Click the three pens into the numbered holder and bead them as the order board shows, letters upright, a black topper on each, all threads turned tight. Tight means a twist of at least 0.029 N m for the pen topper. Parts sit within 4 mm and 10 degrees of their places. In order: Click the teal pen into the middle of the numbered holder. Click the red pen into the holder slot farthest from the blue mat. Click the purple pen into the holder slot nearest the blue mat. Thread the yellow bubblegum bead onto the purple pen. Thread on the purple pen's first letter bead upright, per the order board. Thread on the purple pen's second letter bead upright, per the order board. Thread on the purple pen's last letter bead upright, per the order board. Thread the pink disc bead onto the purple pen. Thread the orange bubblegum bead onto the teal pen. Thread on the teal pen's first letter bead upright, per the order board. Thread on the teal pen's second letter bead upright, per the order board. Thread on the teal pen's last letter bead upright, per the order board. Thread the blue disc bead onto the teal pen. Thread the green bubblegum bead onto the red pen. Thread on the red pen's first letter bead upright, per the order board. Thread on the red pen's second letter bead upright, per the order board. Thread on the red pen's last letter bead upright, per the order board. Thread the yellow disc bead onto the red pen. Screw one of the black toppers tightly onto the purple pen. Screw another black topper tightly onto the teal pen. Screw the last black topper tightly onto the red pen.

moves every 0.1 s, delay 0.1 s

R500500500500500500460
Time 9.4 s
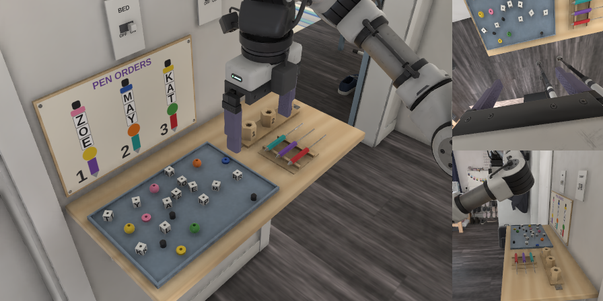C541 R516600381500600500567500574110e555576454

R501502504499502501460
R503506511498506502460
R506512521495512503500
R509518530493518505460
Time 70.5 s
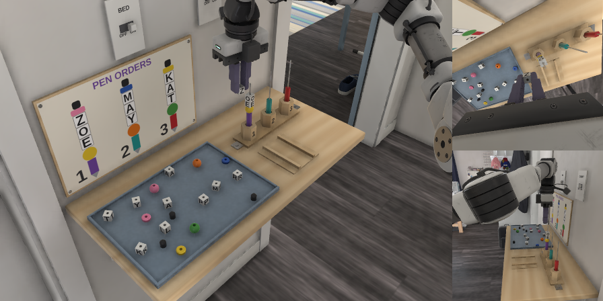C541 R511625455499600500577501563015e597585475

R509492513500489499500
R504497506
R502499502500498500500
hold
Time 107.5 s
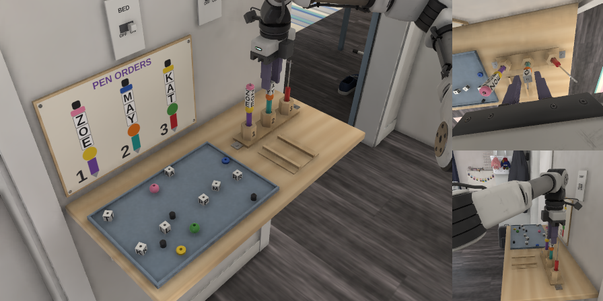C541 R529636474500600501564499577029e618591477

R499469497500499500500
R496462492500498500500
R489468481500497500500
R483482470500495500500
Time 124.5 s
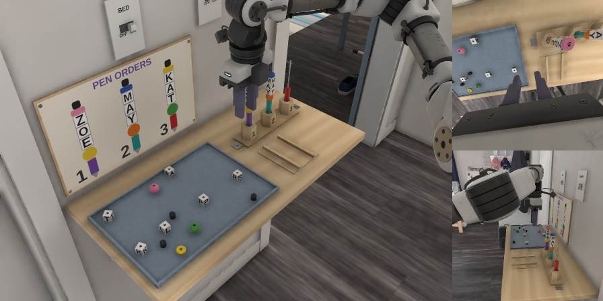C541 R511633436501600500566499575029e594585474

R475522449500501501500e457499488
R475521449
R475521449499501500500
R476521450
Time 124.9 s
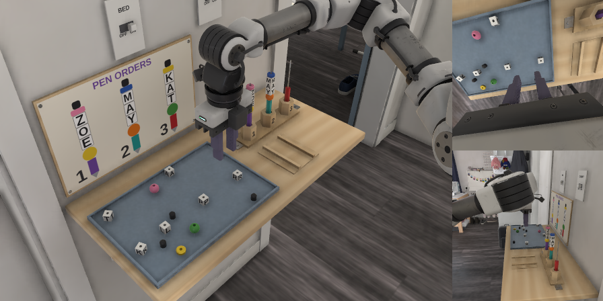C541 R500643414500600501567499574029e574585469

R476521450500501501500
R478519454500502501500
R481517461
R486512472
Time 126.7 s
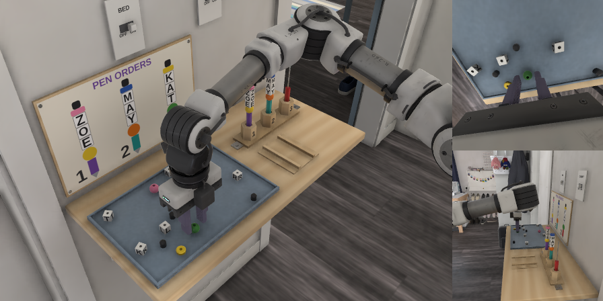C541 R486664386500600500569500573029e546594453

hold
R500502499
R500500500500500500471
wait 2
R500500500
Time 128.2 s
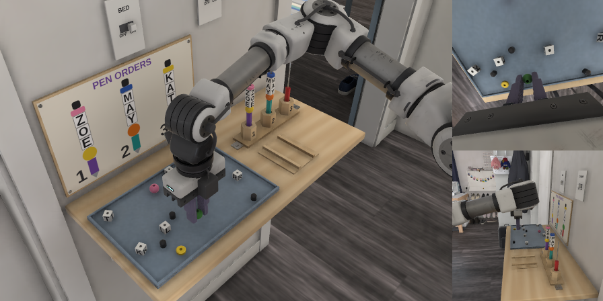C541 R489657391499600500569500573018e549591455

R526477548
R528479552500499499500
R529479553500499499500
R529479553500499499500
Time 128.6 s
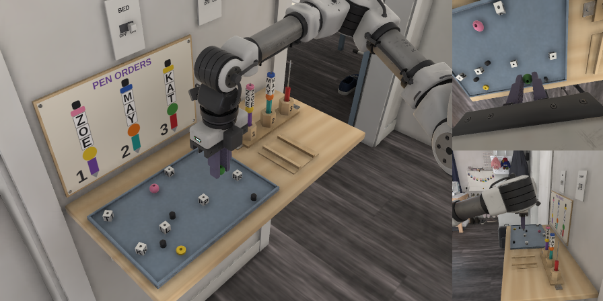C541 R500647412499600500568501574018e568587467

R528479552500499499500
R528479552
R528480553501499500500
R528480553501498500500
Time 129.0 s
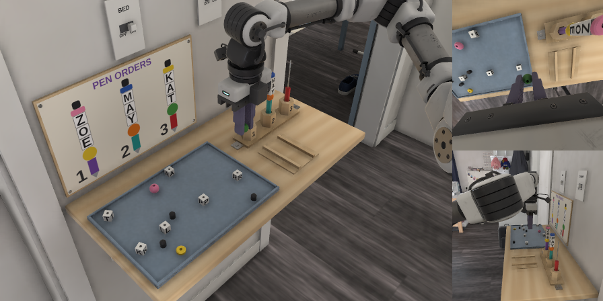C541 R513637435500600500567500574018e591586474

R528479552e543497501
R528479552500499499500
R528480552
R529483553500499499500
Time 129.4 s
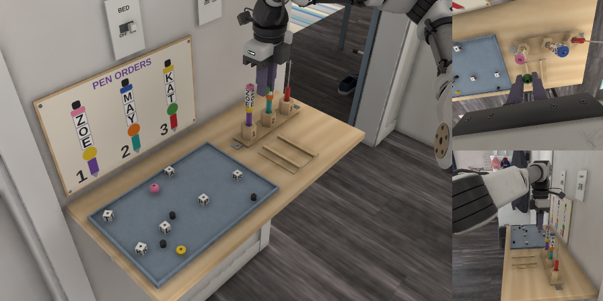C541 R525628458500600500565500576018e610585475

R529486553
R527490550501499500500
R523494544501499500500
R517497532
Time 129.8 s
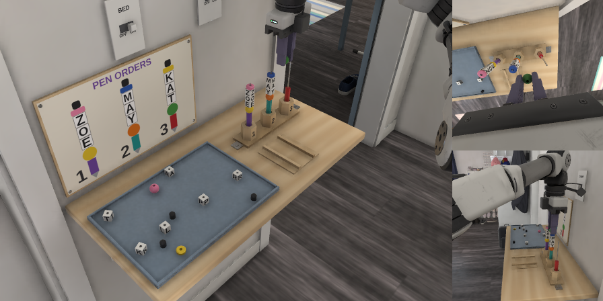C541 R538623480500600500564500577018e623588475

R510499520
R505500510
hold
hold
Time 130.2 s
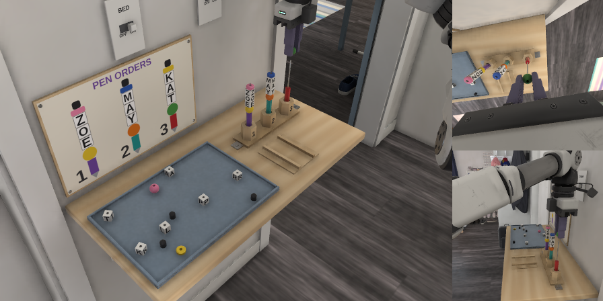C541 R542622488500600500564500577018e627589474

hold
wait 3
R500506500
R500512499
R500514500
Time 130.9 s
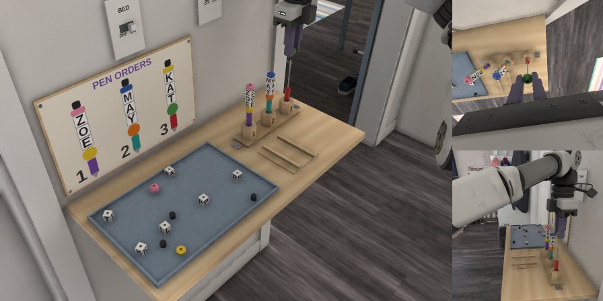C541 R542623488500600500564499577018e627589474

R500514500
R500520500
R500527500
R500532500
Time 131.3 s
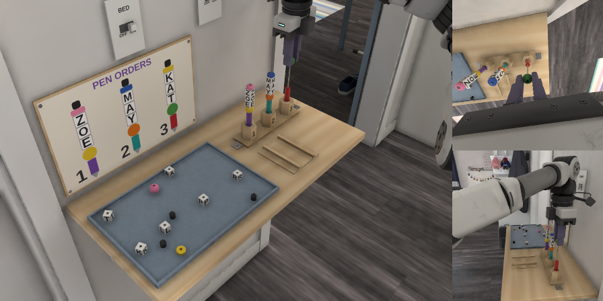C541 R542630488500600501564499577018e628593475

R500532500e503514502
R500527501e503510501
R500519500
R500509500
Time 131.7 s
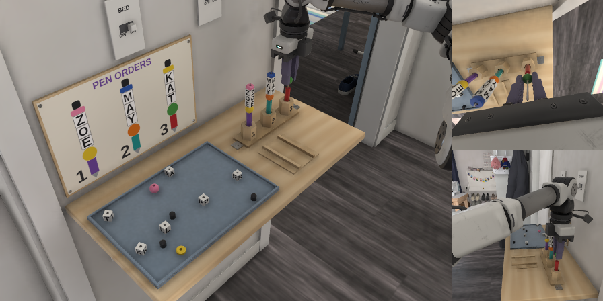C541 R542644488500600500564499577018e629599476

hold
R500500500
hold
R500500500500500500511
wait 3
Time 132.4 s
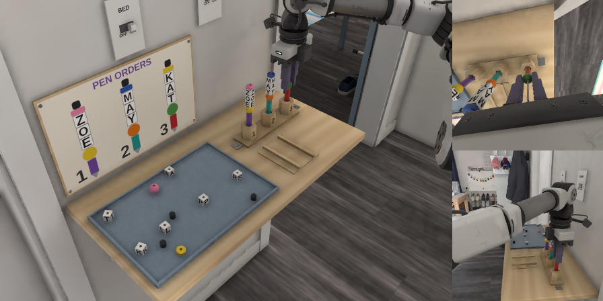C541 R542646488500600501564499577018e630600476

hold
hold
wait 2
R500490500
R500479500
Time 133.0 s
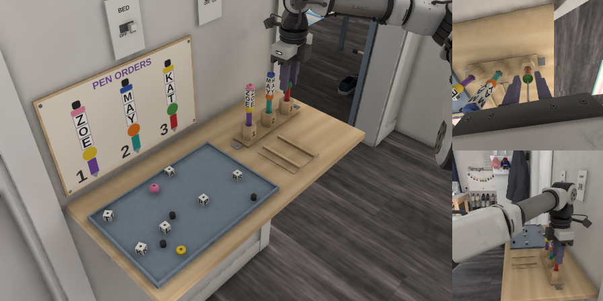C541 R542646488500600501564499577029e630600476

R500465500
R500454499
R497449497
R492451493500498500500
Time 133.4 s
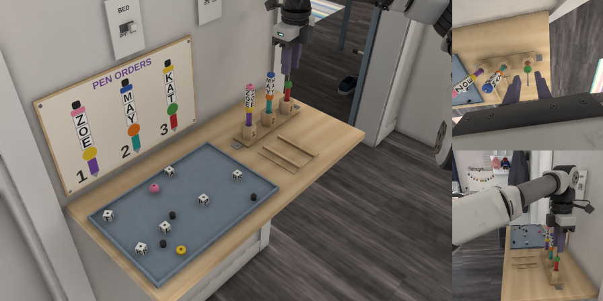C541 R542632488500600501564500577029e628593475

R480465481500496500500
R468481469500495499500
R458496462500494499500
R455507458500493500500
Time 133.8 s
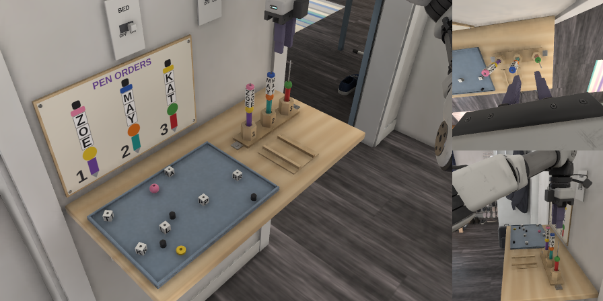C541 R533616480500600500560499580029e619584474

R455515457499492501500
R455518458499492501500
R455520458500492500500e454502497
R455520458500492500500e452500493
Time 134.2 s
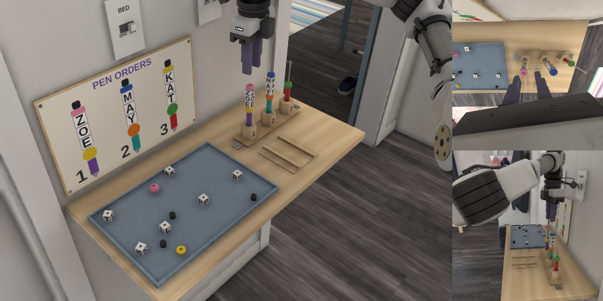C541 R513621461500600500550500586029e600584475

R455520458500492501500e452504491
R456520458500492501500
R456520458500492501500
R455520458500493501500
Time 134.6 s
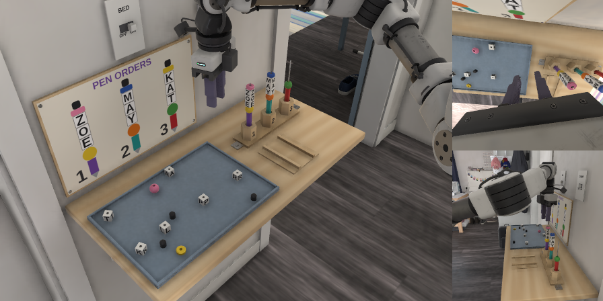C541 R494630443501600500539499592029e578586471

R455520458500493500500
R455520459500492501500
R455520458500492501500
R456520459500492501500
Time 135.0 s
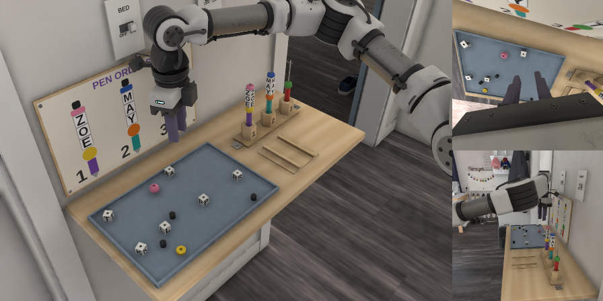C541 R474639424500600500529500596029e556590460

R455520458500492501500
R455520459500493501500
R459519462500493501500
R464516467500494501500
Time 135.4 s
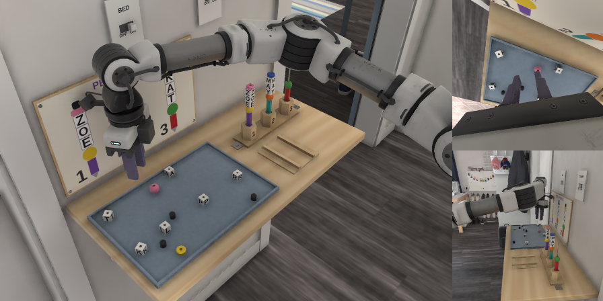C541 R455647405500600500517500598029e536596443

R474512477500495501500
R483507486
R492503494500499501500
hold
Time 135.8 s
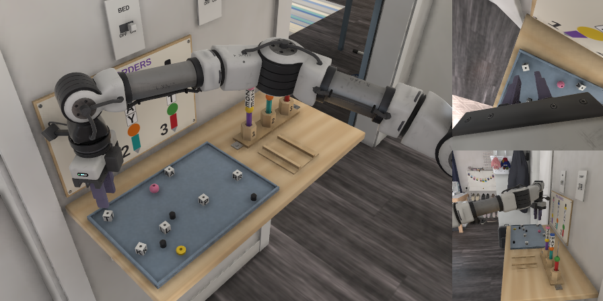C541 R443653394500600500510500599029e526600428

R499500501500500500500
hold
hold
hold
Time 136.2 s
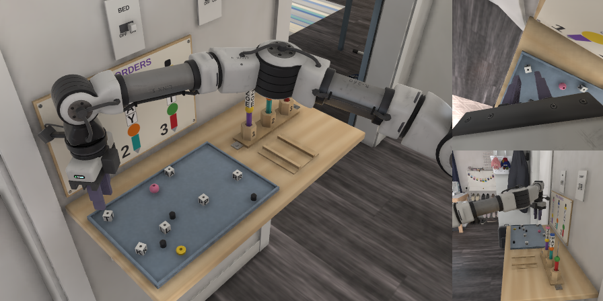C541 R442653394500600500510500600029e526600427

hold
R500507500
R500514500
R500520501
R500521501
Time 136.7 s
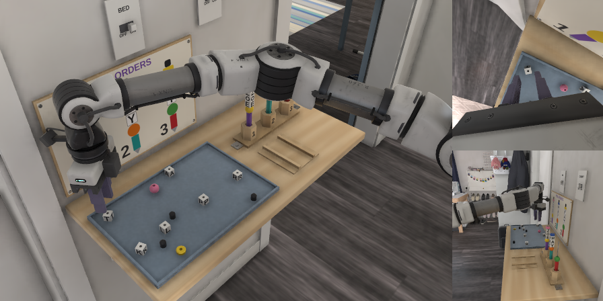C541 R442656394500600500510500600029e526601428

R500518500
R500513500
R500506500
hold
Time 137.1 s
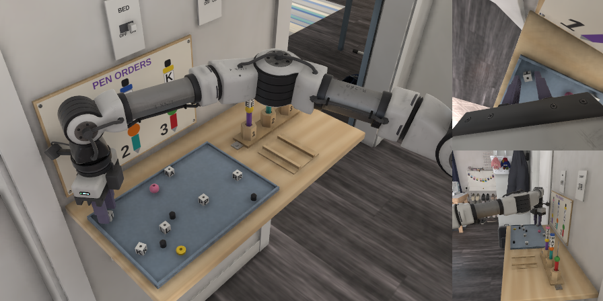C541 R442664394500600500510500600029e526605428

R500500500500501500471
hold
R500500500500500500500
hold
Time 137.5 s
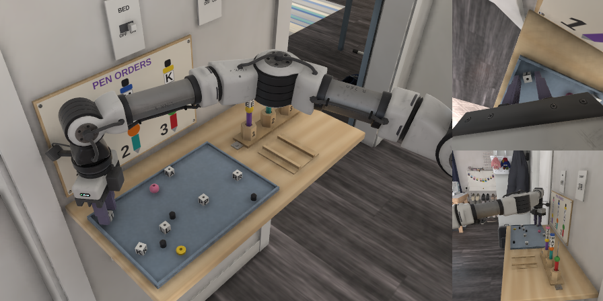C541 R442664394500600500511500599029e526605428

hold
hold
hold
hold
R501490500
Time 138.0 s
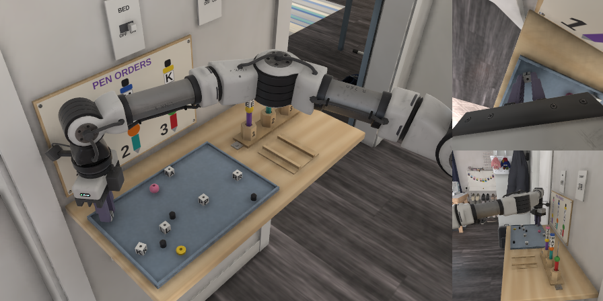C541 R442664394500600500510500599015e526605428

R503479503
R514470513500502500500
R526467525500505500500
R535467534500507500500
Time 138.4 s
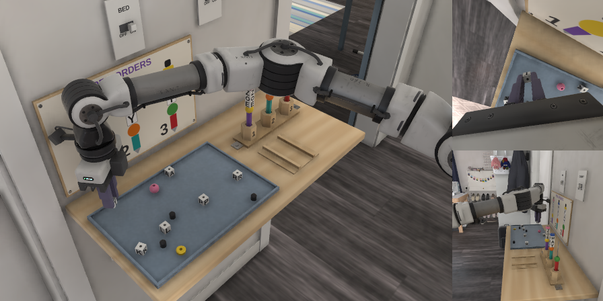C541 R446654398499600501513499599015e528601432

R541469539499508499500
R543469541499508499500
R544470541500508499500
R545472541500508499500
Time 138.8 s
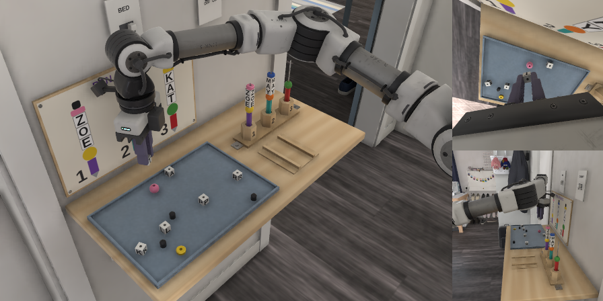C541 R464641415499600500524500597015e543593450

R545474542500508499500
R546477543500508499500
R546479544500508499500
R547481545500508499500
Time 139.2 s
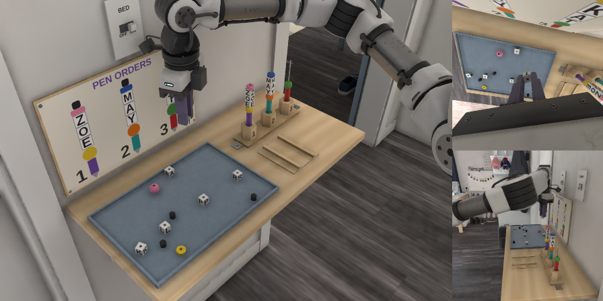C541 R483630433499600500535500594015e564586464

R548484545500508499500
R548487545500508499500
R548489545500508499500e554496511
R548491546500508499500e554498508
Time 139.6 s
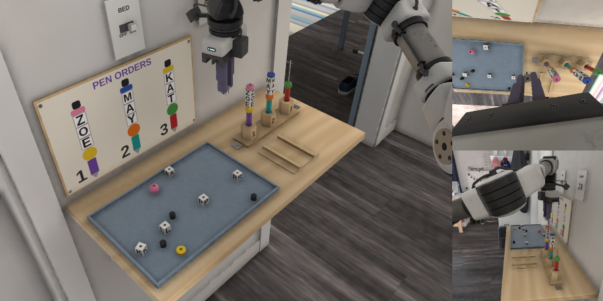C541 R504623452500600501546500589015e587584473

R548494546500508500500e553502505
R548497545500508500500e551505502
R548499545500508499500e547505499
R545499542500507499500
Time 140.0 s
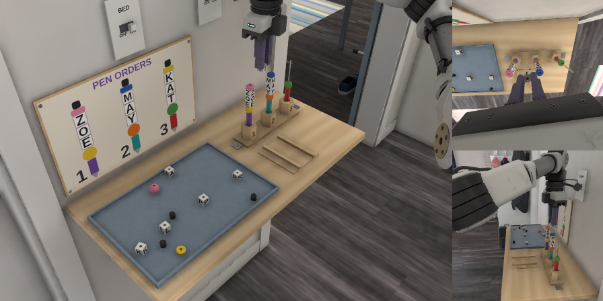C541 R525621472500600500557500582015e610585475

R539499537500506499500
R528500527500505500500
R518501517
R509500509
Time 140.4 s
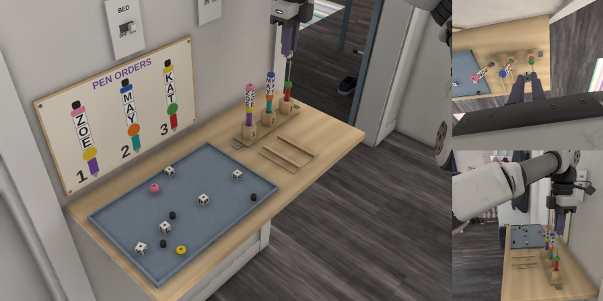C541 R541621487500600500563500577015e626588474

hold
hold
hold
R500500500500501500500
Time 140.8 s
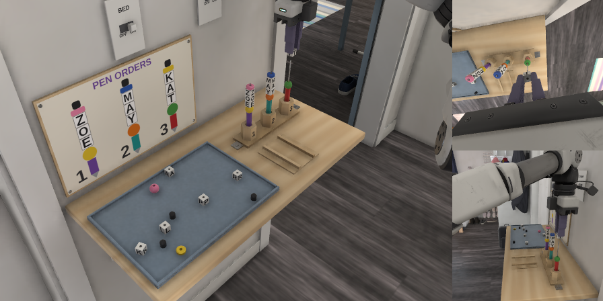C541 R542621488500600500563500577015e627588474

hold
hold
R499506500
R499513500
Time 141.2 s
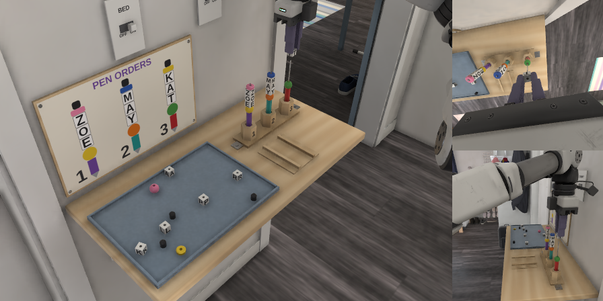C541 R542621488500600500564500577015e627587474

R499516500
R500518500
R500525500
R500531500
